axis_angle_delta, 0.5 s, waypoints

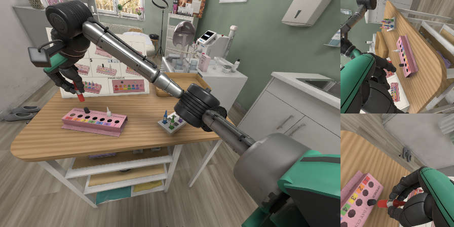R 634 34 967, 20 -20 -96, 55 84 -6, 8, tips 15 35 124, 23 59 125, 6 58 126, -10 43 56, -22 42 51. L 540 314 1008, 59 -20 -78, 32 95 -1, 61, tips 15 5 124, 15 -99 126, 6 -44 74, -10 -40 66, -21 -39 60. Base. Head -30 28. Camera 188 -45 1198, 63 -44 -65, -48 -87 12

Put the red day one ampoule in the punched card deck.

right position: 1.9 5.3 -5.4; rotation: 0.09 -0.04 1.00 9.2; gripper: 0.0; thumb: 0.0 1.2 -0.4; index: -0.1 -0.6 -0.2; middle: 0.0 -0.7 -0.3; ring: 0.0 0.0 0.0; little: 0.1 0.0 0.1
left rotation: -0.90 -0.07 -0.43 0.1; gripper: 6.1; thumb: 0.0 0.1 0.0; index: 0.0 0.0 0.0; middle: 0.0 0.0 -0.1; ring: 0.0 0.0 0.0; little: 0.0 0.0 0.0
base: 0.0 0.0 0.0
